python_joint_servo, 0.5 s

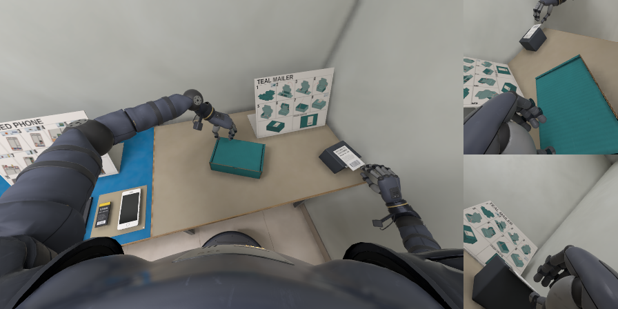R joints -17 42 15 55 -9 63 43, 428 -561 905, 87 14 -48, 44 23 87, 16, tips 16 33 123, 21 63 125, 4 65 125, -12 65 122, -27 67 109. L joints 69 27 -85 73 101 -54 -50, 569 43 952, -1 1 -100, -8 100 1, 37, tips 15 -21 124, 21 -72 126, 4 -72 126, -12 -73 122, -27 -75 109. Torso joints 810. Base. Head 1 57. Camera 121 1 1508, 54 1 -84, 2 -100 0
right.servo_j([-0.293, 0.741, 0.255, 0.967, -0.150, 1.107, 0.750])
right.gripper.move(0.016)
right.move_thumb(0.016, 0.033, 0.123)
right.move_index(0.021, 0.063, 0.125)
right.move_middle(0.004, 0.065, 0.125)
right.move_ring(-0.012, 0.065, 0.122)
right.move_little(-0.027, 0.067, 0.109)
left.servo_j([1.208, 0.470, -1.481, 1.279, 1.765, -0.941, -0.866])
left.gripper.move(0.037)
left.move_thumb(0.015, -0.021, 0.124)
left.move_index(0.021, -0.072, 0.126)
left.move_middle(0.004, -0.072, 0.126)
left.move_ring(-0.012, -0.073, 0.122)
left.move_little(-0.027, -0.075, 0.109)
torso.move(0.810)
base.move(0.000, 0.000, 0.000)
head.move(0.019, 1.000)

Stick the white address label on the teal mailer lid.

right.servo_j([-0.183, 0.731, 0.191, 0.916, -0.179, 1.076, 0.746])
right.gripper.move(0.020)
right.move_thumb(0.015, 0.029, 0.124)
right.move_index(0.021, 0.064, 0.126)
right.move_ring(-0.012, 0.066, 0.122)
right.move_little(-0.027, 0.068, 0.109)
left.servo_j([1.208, 0.470, -1.481, 1.281, 1.764, -0.941, -0.865])
left.gripper.move(0.036)
left.move_thumb(0.015, -0.021, 0.125)
head.move(0.016, 0.998)
